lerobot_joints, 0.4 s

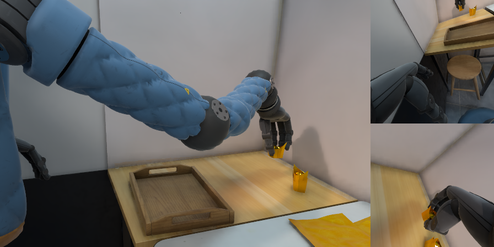R joints 54 33 -20 60 26 -61 7, 699 -470 844, 5 -15 -99, 99 -14 7, 26, tips 17 23 124, 25 65 124, 6 67 124, -14 61 121. L joints -4 17 -35 141 2 -88 34, 313 74 793, -11 -21 -97, -98 19 7, 96, tips 17 13 122, 29 -106 123, 6 -107 125, -18 -107 121. Torso joints 320. Camera -230 -631 1123, 88 41 -23, 43 -90 0
{"right_j1.pos": 53.9, "right_j2.pos": 33.2, "right_j3.pos": -20.5, "right_j4.pos": 60.1, "right_j5.pos": 25.7, "right_j6.pos": -61.2, "right_j7.pos": 6.6, "right_grip.pos": 27, "right_thumb_x.pos": 16.9, "right_thumb_y.pos": 23.4, "right_thumb_z.pos": 123.9, "right_index_x.pos": 25.2, "right_index_y.pos": 65.5, "right_index_z.pos": 124.4, "right_middle_x.pos": 5.6, "right_middle_y.pos": 66.8, "right_middle_z.pos": 124.5, "right_ring_x.pos": -13.8, "right_ring_y.pos": 60.7, "right_ring_z.pos": 121.1, "left_j1.pos": -3.6, "left_j2.pos": 16.9, "left_j3.pos": -34.8, "left_j4.pos": 141.0, "left_j5.pos": 1.6, "left_j6.pos": -87.7, "left_j7.pos": 34.0, "left_grip.pos": 100, "left_thumb_x.pos": 16.9, "left_thumb_y.pos": 12.6, "left_thumb_z.pos": 122.0, "left_index_x.pos": 29.1, "left_index_y.pos": -106.0, "left_index_z.pos": 123.5, "left_middle_x.pos": 5.6, "left_middle_y.pos": -106.9, "left_middle_z.pos": 124.6, "left_ring_x.pos": -18.0, "left_ring_y.pos": -107.0, "left_ring_z.pos": 121.0, "t1.pos": 320.3}

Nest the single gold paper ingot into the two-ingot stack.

{"right_j1.pos": 57.3, "right_j2.pos": 31.7, "right_j3.pos": -20.1, "right_j4.pos": 54.4, "right_j5.pos": 14.2, "right_j6.pos": -64.5, "right_j7.pos": 21.3, "right_grip.pos": 26, "right_thumb_x.pos": 17.1, "right_thumb_y.pos": 24.8, "right_thumb_z.pos": 123.8, "right_index_x.pos": 25.2, "right_index_y.pos": 65.7, "right_index_z.pos": 123.9, "right_middle_x.pos": 5.6, "right_middle_y.pos": 65.9, "right_middle_z.pos": 124.3, "right_ring_x.pos": -14.3, "right_ring_y.pos": 61.3, "right_ring_z.pos": 121.1, "left_j1.pos": -3.6, "left_j2.pos": 16.9, "left_j3.pos": -34.8, "left_j4.pos": 141.0, "left_j5.pos": 1.5, "left_j6.pos": -87.7, "left_j7.pos": 34.0, "left_grip.pos": 100, "left_thumb_x.pos": 16.9, "left_thumb_y.pos": 12.6, "left_thumb_z.pos": 122.0, "left_index_x.pos": 29.1, "left_index_y.pos": -106.0, "left_index_z.pos": 123.5, "left_middle_x.pos": 5.6, "left_middle_y.pos": -106.9, "left_middle_z.pos": 124.6, "left_ring_x.pos": -18.0, "left_ring_y.pos": -107.0, "left_ring_z.pos": 121.0, "t1.pos": 320.3}
